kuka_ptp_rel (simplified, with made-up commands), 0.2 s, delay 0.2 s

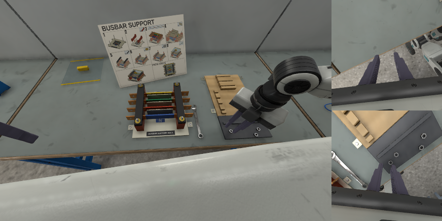R joints 74 82 -82 140 83 -86 -69, 286 -298 46, 0 1 -100, -80 -61 0, 22. L joints 132 91 -119 127 -82 101 14, 310 390 141, 0 0 -100, -39 -92 0, 41. Torso joints 322. Base. Camera 138 -10 469, 52 -7 -85, -14 -99 0

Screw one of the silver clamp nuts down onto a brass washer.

R: PTP_REL {A1 -0.19, A2 0.25, A3 -0.17, A4 -0.05, A5 -0.25, A6 0.30, A7 -0.25}
L: PTP_REL {A1 0.03, A2 0.03, A3 0.03, A4 0.06, A5 0.01, A6 0.04, A7 0.04}
